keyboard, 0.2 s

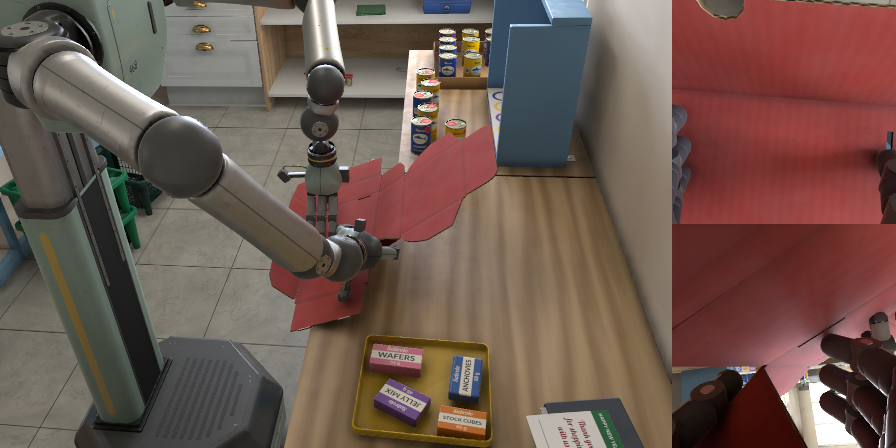R 25 783 1018, 23 52 82, -95 -7 31, 54, tips 0 -39 145, 23 34 146, 0 32 146, -23 32 146. L -61 822 1159, 1 100 -5, 14 5 99, 126, tips 0 76 145, 23 -74 147, 0 -74 147, -23 -76 146. Base. Camera 1642, -3 58 81, 100 5 0

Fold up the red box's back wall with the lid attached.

R> a4 f5 w5 k6 e6 l5 x16 middle 0 -1 0 ring 0 -1 0 L> x8
